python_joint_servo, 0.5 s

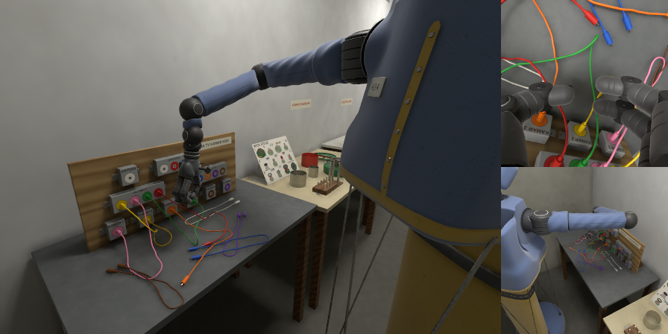R joints 84 72 -104 115 -64 -12 65, 629 -459 172, 13 8 -99, 41 90 13, 23, tips 0 -23 158, 15 22 160, -15 22 160. Torso joints 881. Base. Camera 501 461 610, -13 -94 -31, -99 13 0
arm.servo_j([1.470, 1.252, -1.809, 2.011, -1.126, -0.201, 1.139])
arm.gripper.move(0.023)
arm.move_thumb(0.000, -0.023, 0.158)
arm.move_index(0.015, 0.022, 0.160)
arm.move_middle(-0.015, 0.022, 0.160)
torso.move(0.881)
base.move(0.000, 0.000, 0.000)

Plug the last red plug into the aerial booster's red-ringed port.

arm.servo_j([1.411, 1.219, -1.880, 2.102, -1.113, -0.275, 0.629])
arm.gripper.move(0.022)
arm.move_thumb(0.000, -0.024, 0.158)
